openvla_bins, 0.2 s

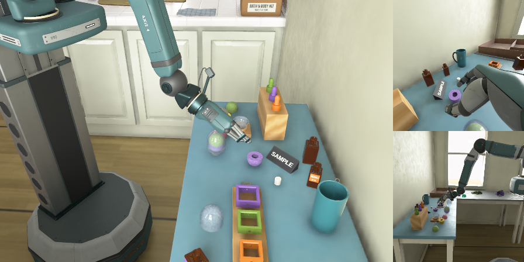R 127 6 903, 69 42 59, 34 54 -77, 35, tips 15 13 124, 15 81 126, 6 44 74. Camera 617, -2 -82 -57

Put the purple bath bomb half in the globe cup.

126 147 116 128 130 134 93 128 128 128 128 128 128 128 128 128
